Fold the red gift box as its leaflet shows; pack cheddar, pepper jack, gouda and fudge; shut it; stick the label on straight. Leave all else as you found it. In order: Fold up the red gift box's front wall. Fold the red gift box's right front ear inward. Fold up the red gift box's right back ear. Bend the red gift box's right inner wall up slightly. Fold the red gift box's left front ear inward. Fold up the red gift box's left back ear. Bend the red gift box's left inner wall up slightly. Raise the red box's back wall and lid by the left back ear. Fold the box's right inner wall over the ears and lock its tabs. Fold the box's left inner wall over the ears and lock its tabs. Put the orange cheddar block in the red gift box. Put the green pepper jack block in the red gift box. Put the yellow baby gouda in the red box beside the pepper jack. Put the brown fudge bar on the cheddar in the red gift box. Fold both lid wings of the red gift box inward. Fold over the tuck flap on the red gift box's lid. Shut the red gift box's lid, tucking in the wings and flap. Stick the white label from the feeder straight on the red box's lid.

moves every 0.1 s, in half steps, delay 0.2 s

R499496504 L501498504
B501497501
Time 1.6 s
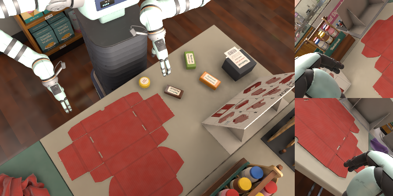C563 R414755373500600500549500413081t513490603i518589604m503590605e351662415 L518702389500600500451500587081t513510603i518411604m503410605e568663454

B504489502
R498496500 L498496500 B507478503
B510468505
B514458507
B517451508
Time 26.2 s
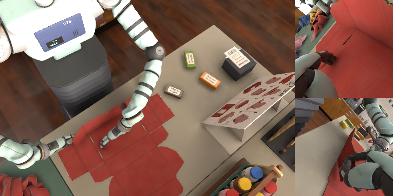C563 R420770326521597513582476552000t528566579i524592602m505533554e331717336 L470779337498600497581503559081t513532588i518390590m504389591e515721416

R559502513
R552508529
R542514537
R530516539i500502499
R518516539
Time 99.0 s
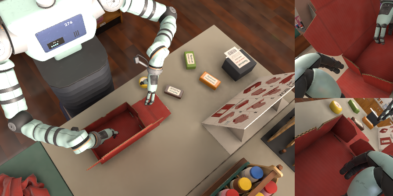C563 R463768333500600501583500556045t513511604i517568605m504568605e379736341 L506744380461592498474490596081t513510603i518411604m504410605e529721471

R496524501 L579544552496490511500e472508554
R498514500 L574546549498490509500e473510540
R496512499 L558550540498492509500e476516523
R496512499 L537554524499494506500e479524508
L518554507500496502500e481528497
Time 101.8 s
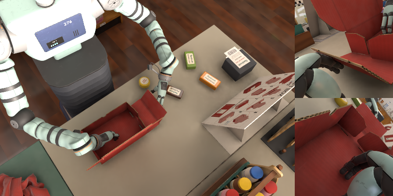C563 R463775333500600500583500556046t513510604i518568605m503568605e379739345 L514771383457586474480519596081t513510603i517411604m504410605e505741485

Rt499503500m501502501 L488472482474520482500
L488474478477520484500
L485476474479522486500i502498499
Ri500501501 L485478474481526487500
L485480474486528488500
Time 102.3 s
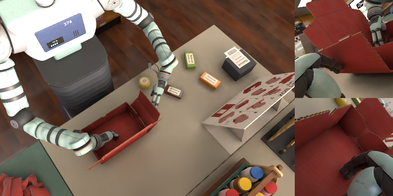C563 R463775333501600500583500556046t513510604i518568605m503568605e379739345 L512764378466585460503544590081t513510603i517412605m504410605e503743483

L485480472490528488500
L483480473490526490500i501499499
L488486482493516495500i501500500
Rt499503501 Li501502500
Li500503501
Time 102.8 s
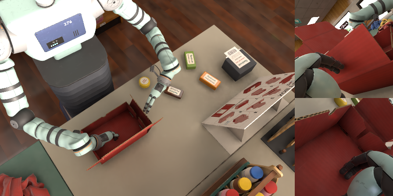C563 R463775333501600500583499555045t513510604i518568606m504568605e379739345 L508759371465583457530554579081t513510603i518412604m504410605e507743474

Li500504501
Rt499503500i499500500 Li500505502
Rm500502501 Li500506502
Li500506502
L497502496
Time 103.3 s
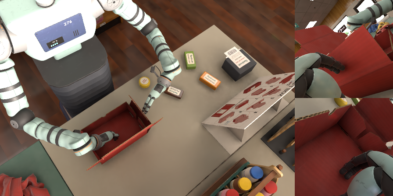C563 R463775333500600500583500555045t513510605i518568606m504568605e379739345 L508758371465583456532555577081t513511603i518416605m504410605e508743473

hold
L500498498
Ri500500499 L500498498i500499500
Li500498499
L497498496502502498500t500498501i500501500m500503500
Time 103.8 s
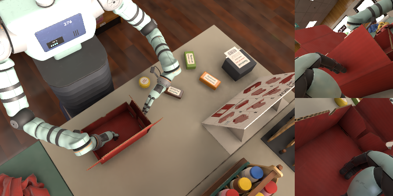C563 R463775333501600500583499556045t513510605i518568606m503568605e379739345 L508758370465583456532555578081t513511603i518422607m504410605e507743473

Rt499504500 L491492483498512490500t500492501i500503499m500509500
L482486471493524485500t500489501i500507499m500512500
Ri500500501 L477488464490528490500t500488501i500506499m500512500
L475492462489530496500t500489500i501501499m500512500
L470496461488530500500t500490500i500503500m500505500
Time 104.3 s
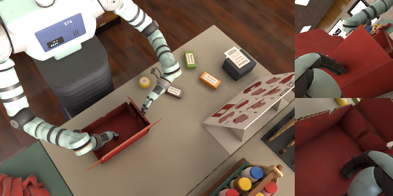C563 R463775333500600499583500555045t513510605i518568605m504568605e379739345 L506757367466584457542554573070t513504605i517426606m504418605e510742469

Rt499504499 L468498461491526504500t500496500m500505500
L469500463494524503500t500496500m500504500
L469502465500522498500t500497500i500502500m500502500
Rt498504500 L467512476505512493500t500487499i500507499m500505500
L467522488510502488500t501478497i500513498m500508499
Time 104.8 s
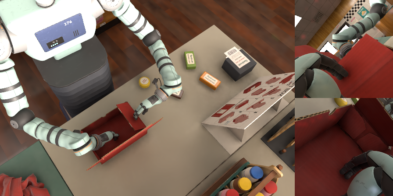C563 R463775333501600500583499556045t513510604i518568605m504568605e379739345 L498756357454580460559561553049t513492605i517433606m504429605e511741453

L477520494515500481500t500501500i501496500m500501500
Rt498505500 L485518495516500479500i501493500e504494489
Ri501502500 L486518492518500478500t504503500i501490500
Rt499506500 L491516494520500478500m500498500
Rm499503501 L495514495521500474500t503498500i500499500
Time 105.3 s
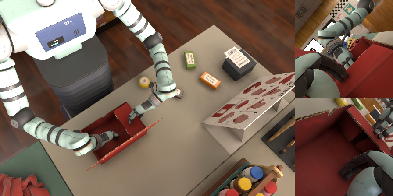C563 R463775333501600500583499555045t512509604i517566605m504567605e379739345 L493760355464589471569546555045t511491604i518434605m504433605e513739448

Rt499505500 L495514497521500472500t501495500i500504500m500501500
Rm499502501 L495518497523500471500t501491500i499506500m500503500
L495520495523498471500
L495520495521498474500t500492500i500504500m500503500
L495520497520500478500t500492500m500503500
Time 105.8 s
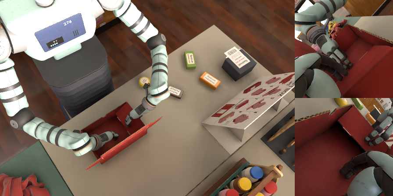C563 R463775333501600500583499555045t512511604i518568605m504568605e379739345 L492765354487599490578516561048t513492604i518432605m504431605e517734442

L497512496512500486500t500493500i500501500m500502500
Lt500495500i500499500m500500501
Lt500496500i500498500
Lt500497500
L500502500t500493500i500500501m500501500
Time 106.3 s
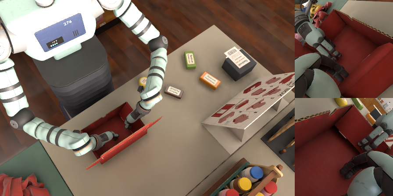C563 R463775333501600500583500556045t512511604i518568605m504568605e379739345 L492768354504600503578495562044t513491604i518435605m504434605e519730436

Rm499501501 L502508502502500500500t501484499i500507500m500504499
L505512503504500497500t501483498i500508499
L505512503t501482497i500510498m500507499
L503512504t501482497i500511498m500507499
L503510504t501482497i500510498m500507499
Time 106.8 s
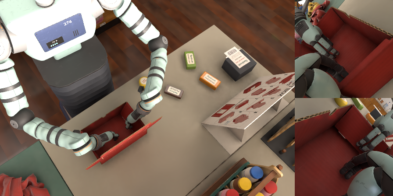C563 R463775333501600500583500556045t512511604i518568605m504568605e379739345 L492770355506600505578493562037t513486604i518437605m504436605e519730436

Rt499505500i500501500 L502508502t502481496i500510498m500506499
L502506502t502480495i499509498m500505499
L502506502t502480495i499509498m500505499
Rt500505501 L505506503t502480494i499510497m500505499
L505508503t503479494i500512497m500506499
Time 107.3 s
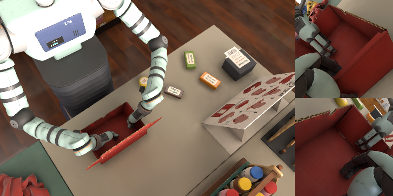C563 R463775333501600500583500556045t512510604i518568605m503568605e379739345 L494772356506600505578493562024t513480604i518444604m504443604e519731437

L505508503498500502500t503478493i500513496m500507498
L507508505497498505500m500508498
L507508507496498509500t503478492i500515495m500509497
Rt500503500 L509508506492500512500t503478492m500510497
Ri500499500 L509508506488500514500t504478492i499517494
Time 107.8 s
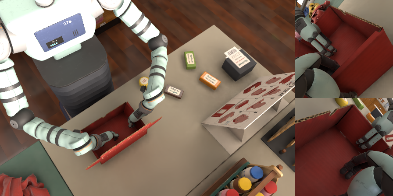C563 R463775333500600499583500556045t512512605i518569605m503569605e379738345 L494772356503600502578496562021t512476603i518444604m503443605e519731439

L507506505487500517500
Rt501503499 L505506503487500517500t503478492i499519493m501512496
L502504502490498514500
L498502498499498504500t503479492i500518493m500511496
Rt501504500m500502502 L493500497507500493500t503479491i499515494m500506498
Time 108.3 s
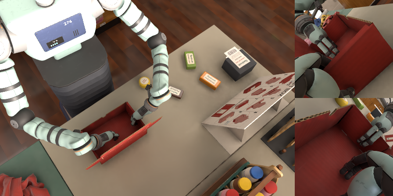C563 R463775333500600499583500556045t512510605i518568605m503568605e379738345 L496773357489599492578514562004t513468601i518452603m504451603e517734444

L493500497512500486500t503477489i497515493m500507497
L493500497514500485500t504475488i495515493
R496516499500500502500i500501501 L495500497508500490500t504474487
Rt501505500 Lt505473486i502516492m500507497
Lt506472485
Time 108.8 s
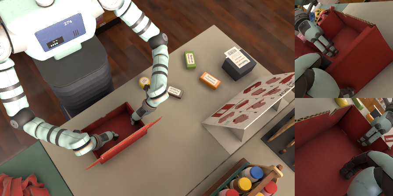C563 R463775333501600500583500556045t513510604i518568605m503568605e379739345 L496772357498600499578502562004t512469602i514453603m504452603e519732442

Lt506471484i502517491
R498510500t500505500i500497500m500498501 Lt505473486i502515493
R498472500t500506500i500495500m500495500 Lt504478490i501511495m501505498
R498432502500502502500i500494500m500494500e500484480 Lt503483493i500508497m501503498
R503416514498510502500t500504500i500494499m500493499 Lt503487495i500506497m500503498
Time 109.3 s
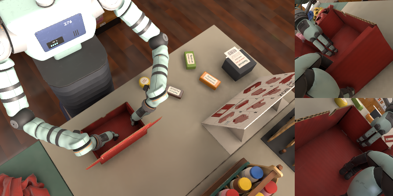C563 R463775333500600500583500556041t513513604i518567606m503567606e379739345 L496772357498600500578501562004t513469602i517453603m503452603e519732442

R509430527499518504500t500504500 Lt502489497i501506498m500503499
R517452537501524506500t500502500i500497500m500499500 Lt502491497i500506498m500502499
R523468547501532506500t500507499i500494499m500498499 Lt502493498i500505498
R526476550499536506500t500501500i500501500m500499500
R526478550499536506500t500505499i500498499m500497499e529506515 Lt502492498i500506498m500505499
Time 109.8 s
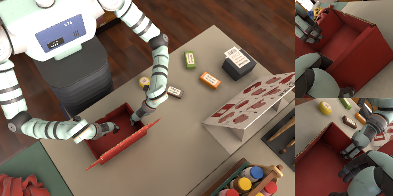C563 R466758339497600500591503542029t513518604i518560605m503560605e379735340 L496772357499600500578501562005t513469603i518452604m504451603e519732442

R526480552499536506500t500499500i500502500m500500501
R526484552499536506500 Lt502492498
R526486552500536508500i500501501
R526486552500536508500
R526486552499536506500e543484504
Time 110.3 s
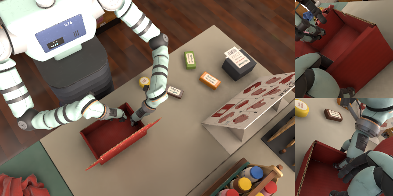C563 R474753353490599501599510508025t513521604i518558605m503559606e387736344 L496772357499600500578501562005t513469603i518452604m504451604e519732442

R524486550499534506500e543468490 Lt502493498i499505499m500504498
R521490547499532506500e542466488
R520496541501528504500e539470493
R513508528500520502500e524480498
R505516515500512502500e510490500
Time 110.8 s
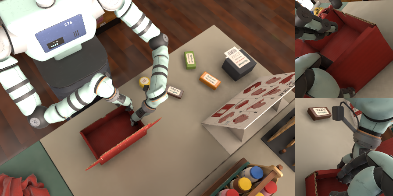C563 R480750367484599504596516476026t513520604i518559606m503559606e400730344 L495772357498600500578502562005t513470603i517452604m503451604e519732442

R501516506e502500500
R498512502
R498512500
R498512500
R498512500
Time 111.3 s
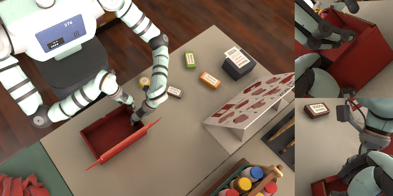C563 R482754370483598506593518469026t513520604i518559606m503559606e403728344 L495772357498600500578502562005t513470603i517452604m503451604e519732441

R498512500
R496516501i500501500m500500499 Lt501493498m500505497
R496518501
R494518503i501503501
Ri501504502
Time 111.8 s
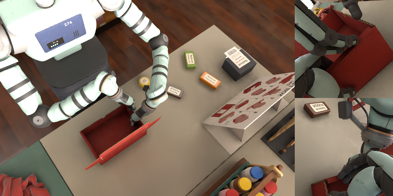C563 R483756369485599505594516468025t513520604i517557604m503559605e402729344 L495772357498600500578501562005t513470603i517452605m503451604e519732441

Ri501505502
Rm500501501
Ri501506503
Ri501507503
Rt500498500i502509502m500502500 Lt502494498i500504498m501504498
Rt500492501i502516502m500508500 L500498502t501497499i500502499m500502499
R494516501t500487501i502524501m500513500 Lt500501500i500499500m500499500
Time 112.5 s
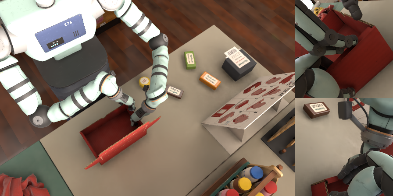C563 R483756369485599505594515468025t513520604i517556605m503559605e402729344 L495772357498600500578501562005t512470603i517452605m503451603e519732441

R494506501t500488500i502527500m500513500 L500488502
R496494501i502529499m500512500e504486489 L500476502t500502500i500498500m500498500
R488476488501498504500i502528497m500508500e496476476 L500448500t500502500i500498500m500498500e511484496
R469456475500496500500i500513497m500501500 L500416498t500503500i500496500m500496500
R444456464500494498500i499493500 L507410507498500498500t500510501i500489501m500490501
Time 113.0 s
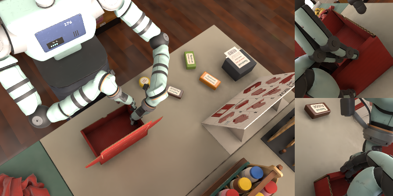C563 R482755370484599505594517469057t513507604i519580605m503574605e402728343 L496769357499600500578501562010t512472604i517450604m503450604e520731442

R424472453499492496500i498486502m500497500 L520424519497498496500t500516501i500484501m500484501
R414484445499490496500 L543450533495496495500t501520501i500480501m500480502
R412490441499490496500i499493501m500499500 L565476545493496495500t501521500i500480500m500480501
R413492439499490496500e390502480 L579494552493496493500t500519500i500482500m500482500e514492563
R413492439499490496500 L584502555492494491500e508496566
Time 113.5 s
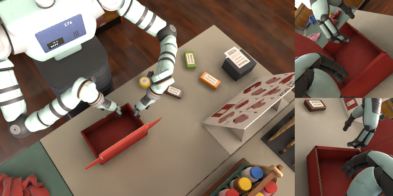C563 R464747357488599504596513476055t513506604i518575605m503573605e386725333 L503750362502600496577501564045t512489605i517432606m503431605e528722445

R411492439499490496500 L584502557492494489500e506494566
R409492440499490494500 L584502557492494489500t500502500e504492562
R409492438499490494500 L584502555492494489500e501490559
R411492437499490496500 L584502557492494489500e498490553
R413492439497490496500 L586502557492494489500e495492548
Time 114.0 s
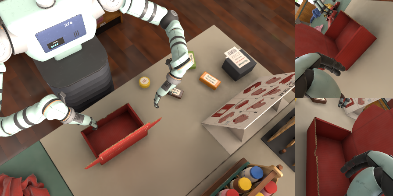C563 R441746340493600502599507485054t513506604i518573605m503573605e355723331 L527751377510599488573501568076t512505605i517417606m503417605e531720465

R414492441497490496500 L586504555492494489500e494494542
R416492443499490496500 L586504557492494489500e493496536
R420494444499490496500 L584502557494494489500
R435494455499492496500 L584502555492494489500
R456496470 L586504557492492489500
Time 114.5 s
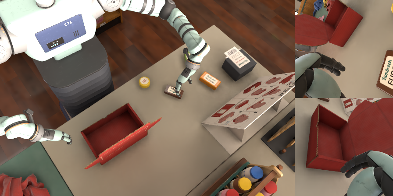C563 R417744323498600501600502495054t513506604i518573605m503573605e327715337 L552752392520596480570500572076t512505605i517417606m503417605e529718479

R477498486498498500500 L586504557492492489500
L586504557492494489500
R498498500 L581508554494494489500
L572512547494494491500
L553522535495496493500
